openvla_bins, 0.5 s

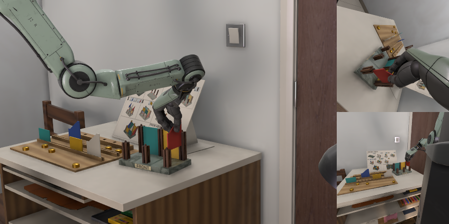R 18 51 1819, 27 79 55, -83 -11 55, 0, tips 20 47 148, 30 65 150, 8 64 150, -13 51 68. Base. Camera 581, -4 -98 -21

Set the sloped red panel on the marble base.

129 162 135 128 128 128 0 128 128 128 128 128 128 128 128 128 128 128 128 128 128 128
